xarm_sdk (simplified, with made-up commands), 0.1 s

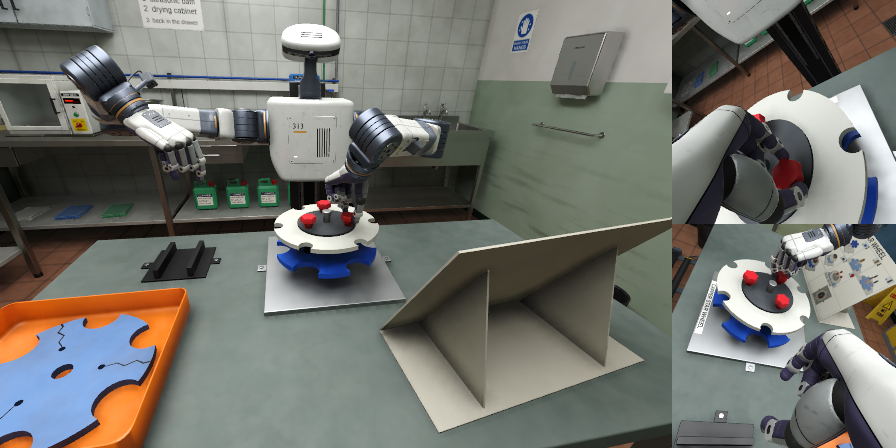R 495 -300 228, -16 6 -99, 33 94 0, 26, tips 15 19 124, 15 76 126, 6 43 74, -10 40 66, -22 39 60. L 536 52 139, -1 0 -100, 96 27 -1, 16, tips 19 -26 124, 15 -68 125, 7 -45 63, -10 -43 56, -22 -42 51. Base. Camera 1157 -86 420, -89 15 -44, 15 99 3
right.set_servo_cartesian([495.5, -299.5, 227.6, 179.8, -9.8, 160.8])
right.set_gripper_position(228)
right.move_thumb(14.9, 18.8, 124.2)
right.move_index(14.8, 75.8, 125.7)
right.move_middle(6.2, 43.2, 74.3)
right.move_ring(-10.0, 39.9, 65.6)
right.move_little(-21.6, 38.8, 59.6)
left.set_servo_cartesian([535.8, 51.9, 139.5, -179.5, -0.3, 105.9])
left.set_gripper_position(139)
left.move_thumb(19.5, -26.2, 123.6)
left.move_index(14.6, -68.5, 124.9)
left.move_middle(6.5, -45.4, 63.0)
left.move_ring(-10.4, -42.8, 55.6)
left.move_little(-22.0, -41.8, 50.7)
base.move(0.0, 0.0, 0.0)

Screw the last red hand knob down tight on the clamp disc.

right.set_servo_cartesian([495.7, -299.8, 227.3, 179.8, -9.9, 160.8])
right.set_gripper_position(233)
right.move_thumb(14.7, 18.5, 125.0)
right.move_index(14.8, 75.7, 125.7)
right.move_middle(6.2, 43.1, 74.4)
right.move_ring(-10.0, 40.0, 65.2)
right.move_little(-21.0, 38.9, 59.4)
left.set_servo_cartesian([537.0, 49.5, 139.4, -179.7, -0.2, 105.8])
left.set_gripper_position(8)
left.move_thumb(11.5, -36.2, 121.6)
left.move_index(17.6, -55.5, 121.9)
left.move_middle(6.5, -45.0, 63.2)
left.move_ring(-10.7, -43.0, 55.3)
left.move_little(-21.4, -41.3, 51.0)
